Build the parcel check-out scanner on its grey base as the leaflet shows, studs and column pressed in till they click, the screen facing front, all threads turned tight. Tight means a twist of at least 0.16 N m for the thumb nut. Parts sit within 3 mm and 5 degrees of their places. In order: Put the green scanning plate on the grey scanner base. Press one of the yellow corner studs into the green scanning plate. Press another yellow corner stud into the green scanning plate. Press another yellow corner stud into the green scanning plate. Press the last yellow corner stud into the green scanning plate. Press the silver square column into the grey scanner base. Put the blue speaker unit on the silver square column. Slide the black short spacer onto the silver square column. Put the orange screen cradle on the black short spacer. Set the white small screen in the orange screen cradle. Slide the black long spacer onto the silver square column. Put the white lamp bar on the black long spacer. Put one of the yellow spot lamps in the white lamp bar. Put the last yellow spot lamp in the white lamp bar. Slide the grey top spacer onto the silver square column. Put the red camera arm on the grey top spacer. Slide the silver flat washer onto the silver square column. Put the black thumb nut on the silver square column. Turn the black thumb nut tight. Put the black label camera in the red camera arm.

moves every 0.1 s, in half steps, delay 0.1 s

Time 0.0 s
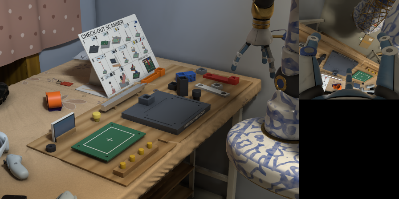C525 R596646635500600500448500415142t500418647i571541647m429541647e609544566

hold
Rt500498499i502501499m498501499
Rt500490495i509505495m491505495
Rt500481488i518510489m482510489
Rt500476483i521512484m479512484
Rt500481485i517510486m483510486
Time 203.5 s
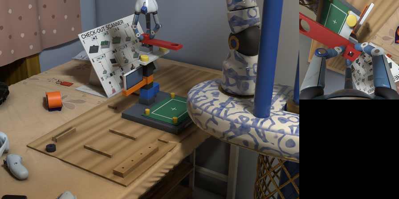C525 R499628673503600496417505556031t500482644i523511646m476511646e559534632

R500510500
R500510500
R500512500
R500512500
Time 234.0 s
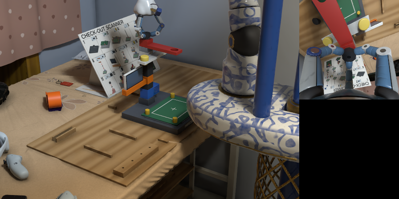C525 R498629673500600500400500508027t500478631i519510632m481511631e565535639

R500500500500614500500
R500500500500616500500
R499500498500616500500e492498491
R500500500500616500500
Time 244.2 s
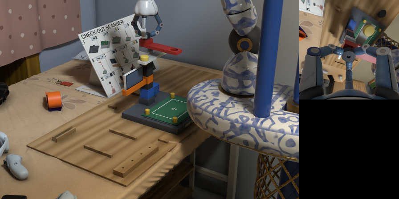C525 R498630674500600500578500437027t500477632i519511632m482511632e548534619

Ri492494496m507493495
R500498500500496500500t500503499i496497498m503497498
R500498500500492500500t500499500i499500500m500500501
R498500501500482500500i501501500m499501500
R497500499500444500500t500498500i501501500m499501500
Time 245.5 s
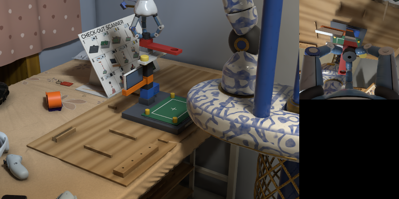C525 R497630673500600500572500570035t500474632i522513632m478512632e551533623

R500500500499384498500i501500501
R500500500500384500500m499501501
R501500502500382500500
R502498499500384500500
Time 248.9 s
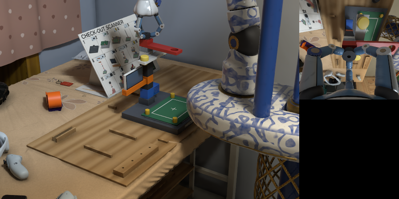C525 R498629673500600500539500408027t500478632i519510632m482511632e559534632

R502498499500612500500
R503498501500614500500
R503498501500614500500
R502498499500614500500
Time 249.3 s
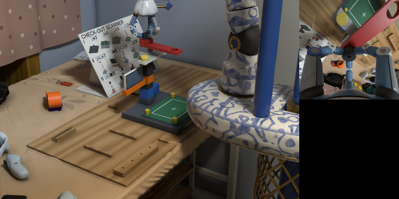C525 R498630674500600500459500409027t500478632i519510632m482511632e558533630

R502498499500614500500t500506497m509494494
R502498499500614500500
R502500499500614500500
R502500499500614500500
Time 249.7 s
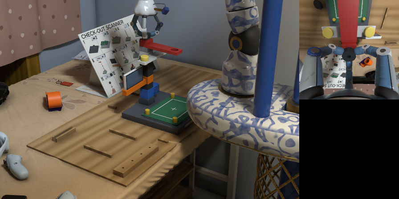C525 R498630674500600500405500468027t500478632i519510632m481511632e556533629

R502498499500614500500
R501500497500614500500
R501500497500614500500
R501500497500614500500
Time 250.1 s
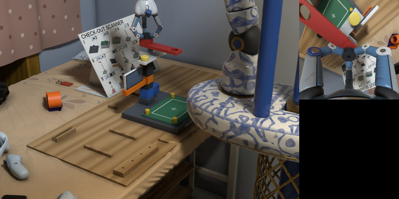C525 R498630674500600499412500548027t500478632i519510632m481511632e554533627

R501500497500614500500
R501500497502614499500
R501500497502612499500
R501500497500612500500
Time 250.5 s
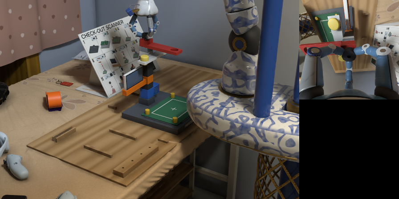C525 R498630674500600499476501597027t500478632i519510632m481511632e553533625

R499500498500614500500
R499500498500614500500
R499500498502614499500
R499500498502614499500i489495494m509493494
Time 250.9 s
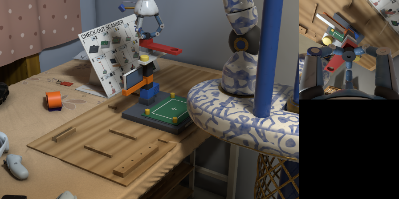C525 R498630674500600499555501583027t500478632i519510632m481511632e552533623

R499500498500614500500
R499500498500614500500
R500500500500614500500
R498500501500614500500
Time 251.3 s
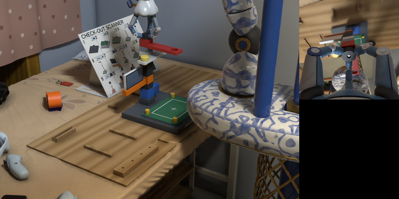C525 R498630674500600499599500515027t500478632i519510632m481510632e550534621

R500500500500610500500
R500500500499592498500
R500500500499566498500e497502499
R498500501500536500500
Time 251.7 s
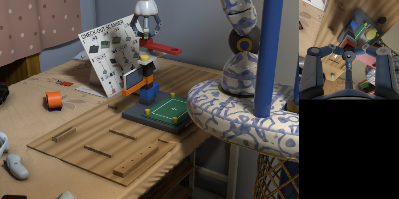C525 R498630673500600499585499447027t500478632i519510632m481510632e548534619

hold
hold
hold
R500500500500498500500t500503498i495497497m505497497
R500498500500496500500t500499500i499500500m501500500
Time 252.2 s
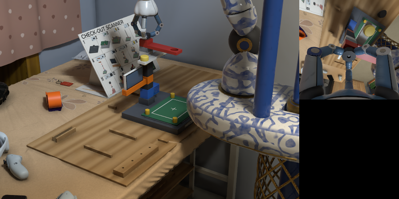C525 R498630673500600499579500438027t500478632i519511632m481510632e548534620

R500498500500492500500i501500500m499500500
R499498503500482500500t500499500i501501500m499501500
R498500501500446500500t500498500i502501500m498501500
R500500500500408500500t500497500i502501500
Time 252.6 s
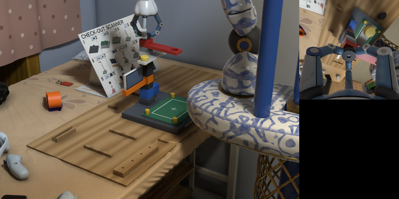C525 R498630674500600500583500444031t500476632i520512632m479511633e548534620

R500500500500388500500t500498500i502500500
R500500500500384500500m499501500
R500500500500382500500i501500500
R500500500500382500500m499501500
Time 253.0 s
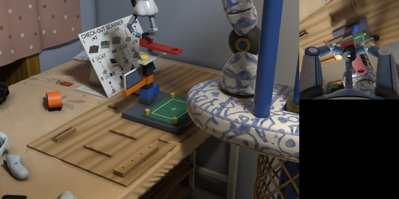C525 R498630674500600500599500514035t500474632i522513633m478512633e550534622

R502500499499382498500
R502498499499384498500
R500498500500384500500m500501500
R500500500498384501500
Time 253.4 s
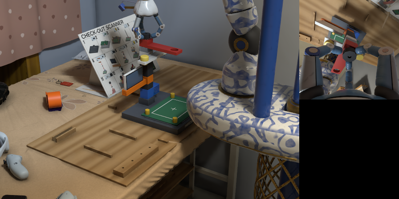C525 R498630673501600500555500584036t500474632i522513633m477512633e552533623

R500500500498384501500
R500500500500384500500
R502498499500382500500
R502500499500382500500
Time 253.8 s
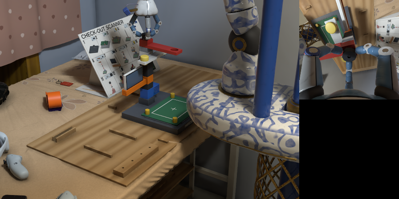C525 R498630674500600500474500596036t500474632i522513633m477513633e554533625

R500500500500382500500
R500500500499384498500
R500498500499384498500
R500500500500384500500
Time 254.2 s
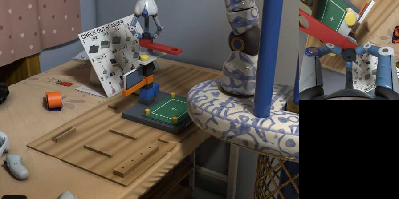C525 R498630673500600500410500544036t500474632i522513633m477513633e555533627

R500500500500384500500
R500500500500384500500
R501500502500384500500
R501500502500384500500
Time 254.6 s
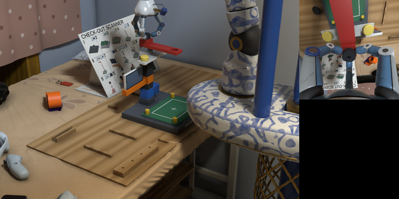C525 R498630673500600500408500461036t500474632i522513633m477513633e556533628

R500498500500384500500
R499498498500384500500
R500500500500384500500
R500500500500384500500
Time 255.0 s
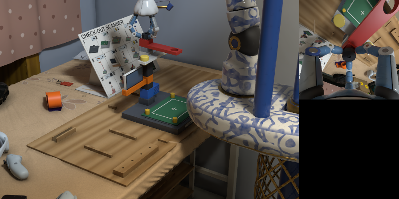C525 R498629674500600500468500405036t500474632i522513633m477513633e558533630

R500500500500384500500
R500500500500386500500t500503501i497499500m503498500
R500500500500406500500t500505501i495498500m505497500
R500500500500432500500
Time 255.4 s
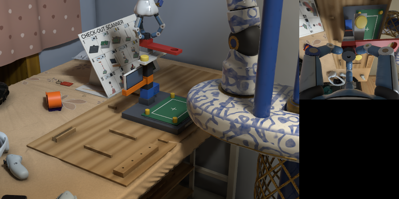C525 R498629674500600500549500413035t500474632i522513633m478513633e559534632

R500500500500464500500t500499500i496497500m501500500
Rt500501498i498498498m504499498
Rt500504497i494496496m508497496
Rt500506497i493496495m509496495
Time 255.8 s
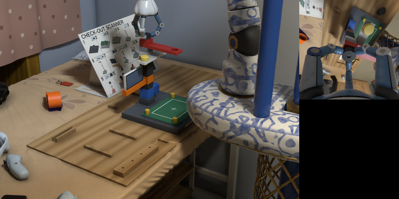C525 R498629674500600500574500433030t500476633i519511633m479511633e560534633

R500498500500500500500
hold
R500498500500504500500
R500498500500524500500
R500498500500548500500t500504498
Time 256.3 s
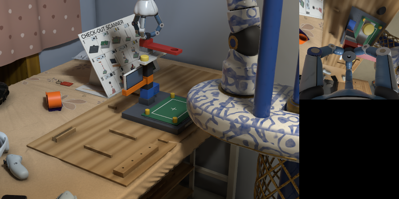C525 R498630674500600500572500431028t500478632i518511632m481511633e560534633

R500498500500576500500
R500498500500600500500i492496495m508496495
R503500501500612500500t500505497i491495495m509495494
R502500499500614500500t500506497i490495494m510494494
